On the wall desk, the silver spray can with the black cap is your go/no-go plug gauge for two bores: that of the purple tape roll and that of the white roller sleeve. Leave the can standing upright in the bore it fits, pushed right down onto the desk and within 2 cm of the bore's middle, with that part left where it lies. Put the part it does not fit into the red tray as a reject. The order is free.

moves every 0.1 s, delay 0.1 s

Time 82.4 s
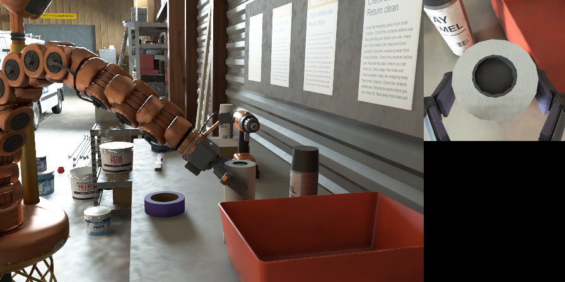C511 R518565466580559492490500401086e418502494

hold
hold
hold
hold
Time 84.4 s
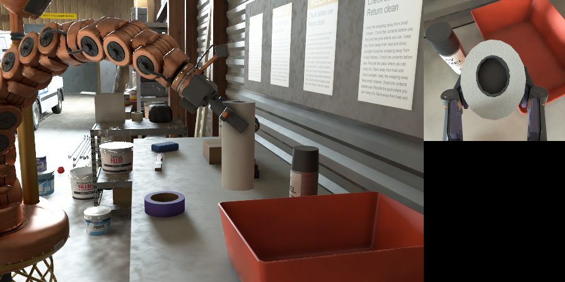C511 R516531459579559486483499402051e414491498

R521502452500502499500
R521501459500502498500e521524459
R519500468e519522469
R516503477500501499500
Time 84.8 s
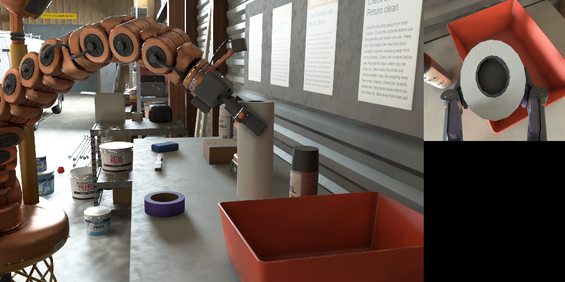C511 R524529439578560483478500402051e421500480

R509502485
hold
R501500499
hold
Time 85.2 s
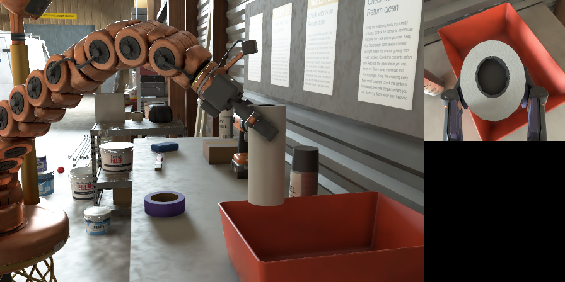C511 R527530434578559482477500403051e426508472

R500500500500500499500
hold
R500502500
R503512498
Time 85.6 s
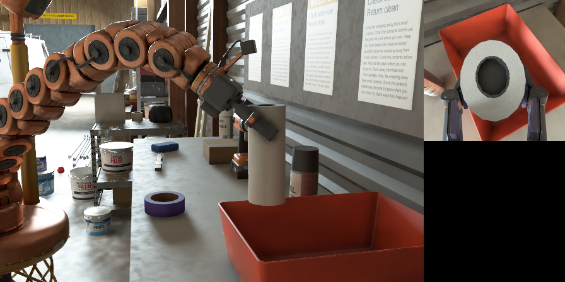C511 R527530434579559482478500403051e426507473

R507523496
R511536494
R513546494
R512550495
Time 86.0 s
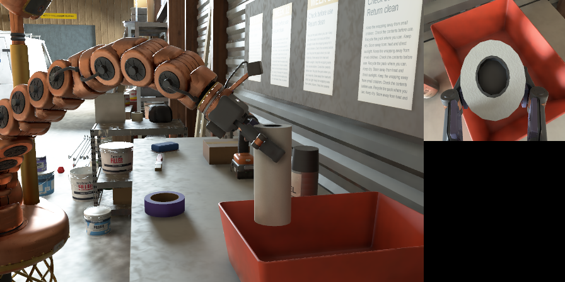C511 R530541432579559482478500403051e428510472

R510547496
R505538497
R502527500
R499518501
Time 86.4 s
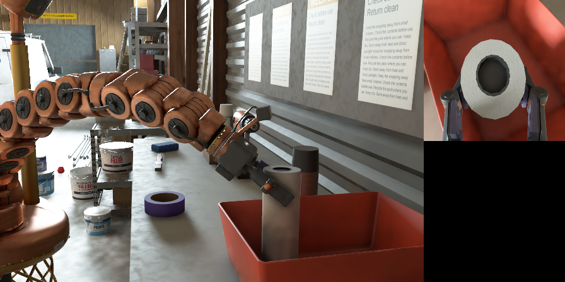C511 R534559430579559482478500403051e432518471

R500512501
R500505500
hold
hold
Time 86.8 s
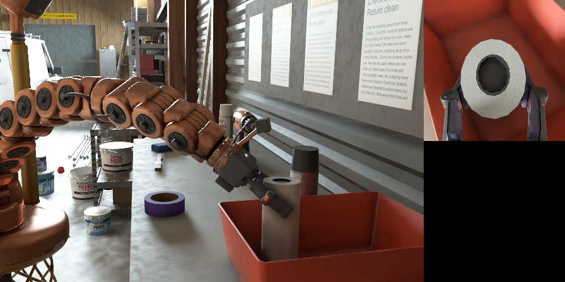C511 R534564430579558482478500403051e432520472

R499501500500500501535
hold
hold
hold
hold
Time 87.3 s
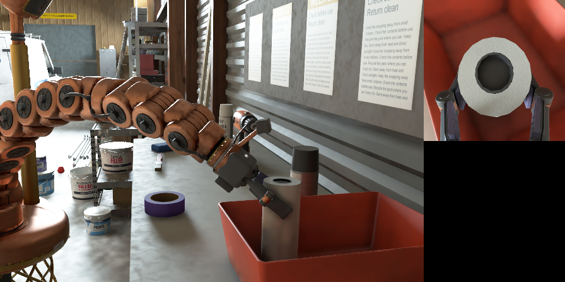C511 R534564430579559482478500403063e432520472

hold
hold
hold
hold
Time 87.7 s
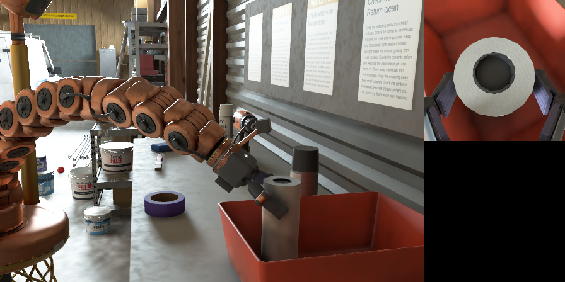C511 R534564430579559482478500403086e432520472

hold
R495492501500500500510
R488482503
R480470506
R477465510
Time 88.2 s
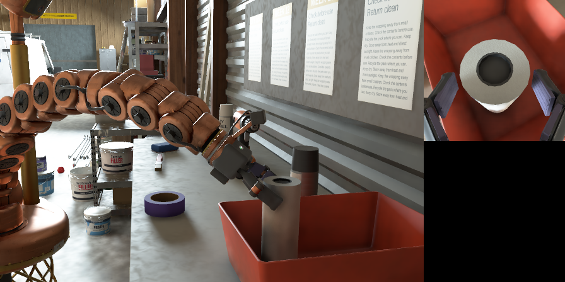C511 R530559431579559482478500403092e430516473

R483461521500497501500
R492464534500495502500
R504475544501493503500
R512480549501492503500
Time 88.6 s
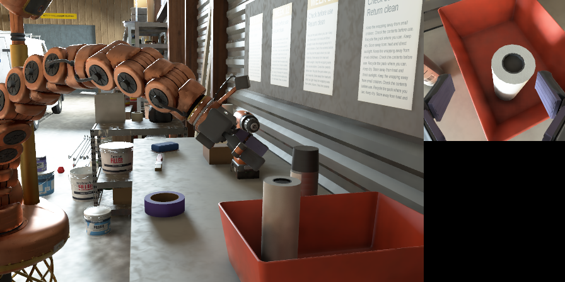C511 R525544442579559485482500402096e423504480

R518488550500492503500
R521491550500492502500
R524494551501491502500e518510512
R525497549501492502500e521516508
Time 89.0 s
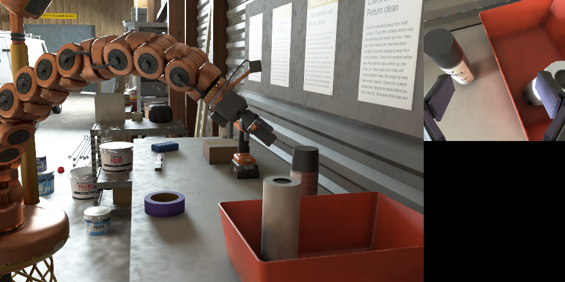C511 R533538463578562494493499400096e427502489

R525500545501493502500
R524505541501493501500
R520506527
R514510515501497500500e513509506
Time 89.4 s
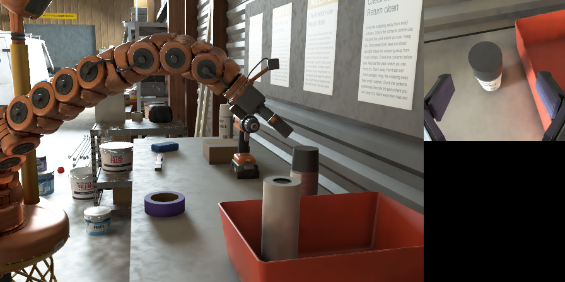C511 R543538481576564501502499400096e436509492

R508506506
hold
hold
hold
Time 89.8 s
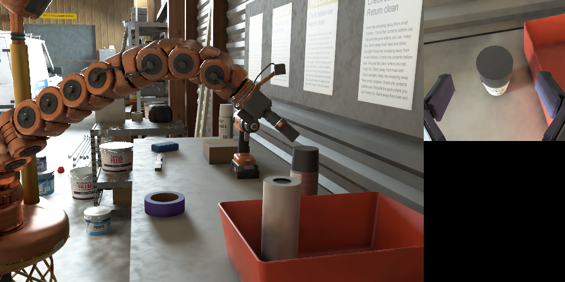C511 R546541483576564503504500400096e440512494

R500500500
hold
R502504500
R506512500
R512523500
R517533501e515517503
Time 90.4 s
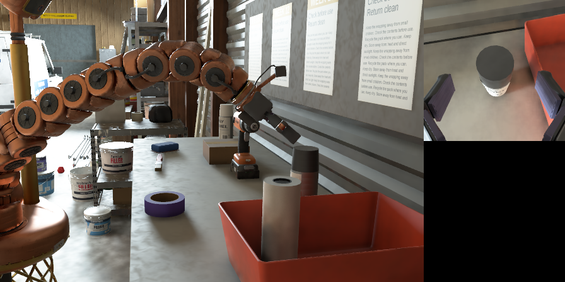C511 R547543483576564503504500400096e441513494

R519537501500500500488
R517532502
R513524499
R509518500
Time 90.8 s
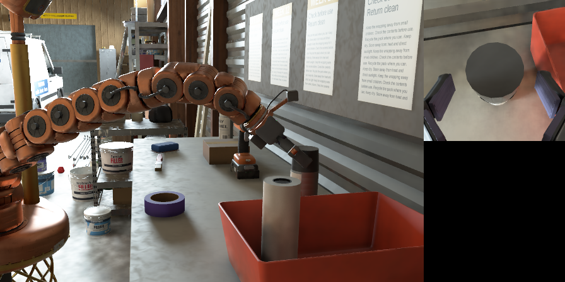C511 R554557483576565503504500400093e448522494

R506512500
R502505500
hold
R500499500
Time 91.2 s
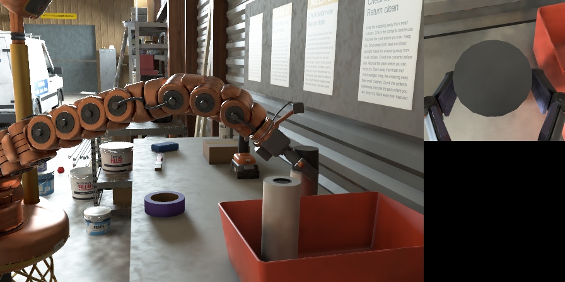C511 R557562483576565503504500400084e450526493

R500499500500500499460
R500499500500500500460
R500499500500500500460
R501500500500500500460
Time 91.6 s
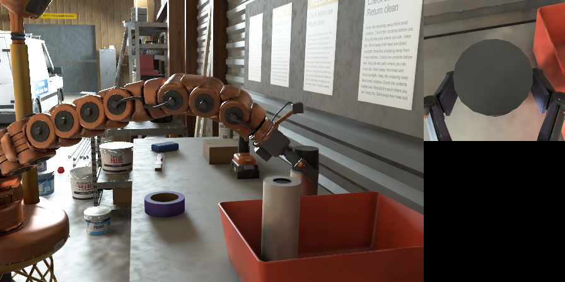C511 R557562483576564503504500400080e450526493

R500500500500500500460
R500499500500500500460
R500500500500500500490
R500500500500500500490
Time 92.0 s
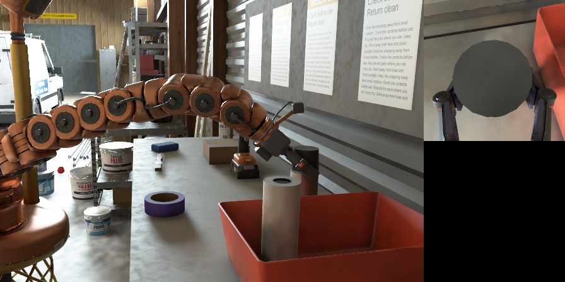C511 R557562483576565503504500400063e450526493

R499500500500500500490
hold
hold
hold
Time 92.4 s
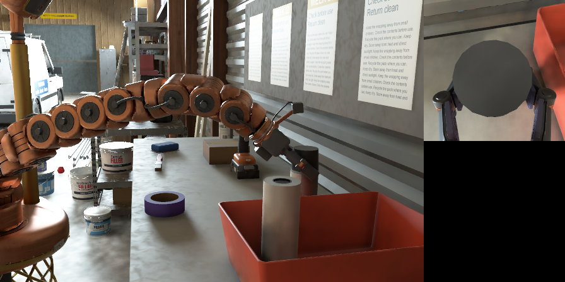C511 R557562483576564503504500400063e450526494

R500500500
hold
hold
hold
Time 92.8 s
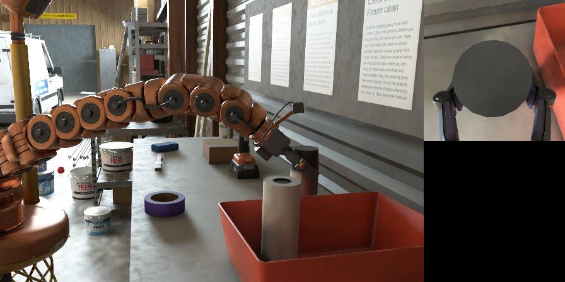C511 R557562483576565503504500400063e450526493

hold
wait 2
R495491500
R489482500
R479472502
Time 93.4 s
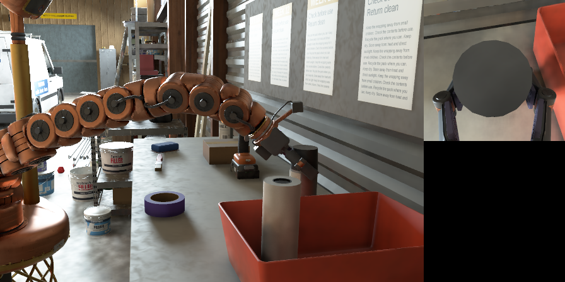C511 R556562483576565503504501400063e449525494

R472471504
R466472508
R463480511
R462486513
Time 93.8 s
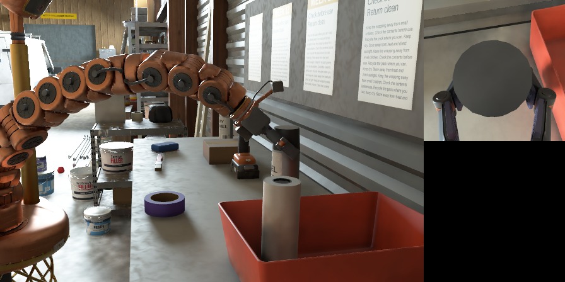C511 R544550486577564503504500400063e439510498

R460489514
R458492516
R455495518e463475526
R452498520e460478526
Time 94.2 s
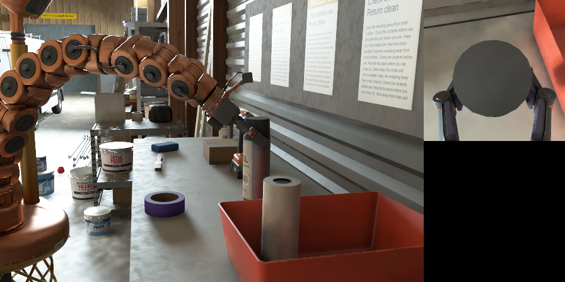C511 R527546492577563503504500400063e424496507

R450499520e458479522
R450500523
R450501522
R450501521
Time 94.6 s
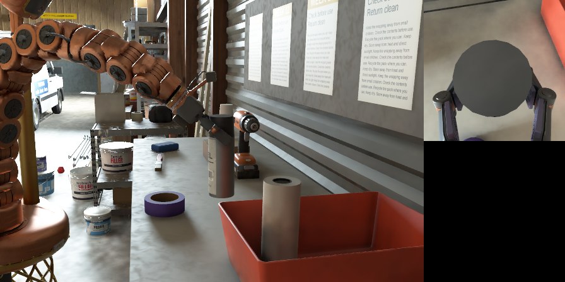C511 R506546501577563503504500400063e405487517

R453501521
R456501520
R465501515
R475499510
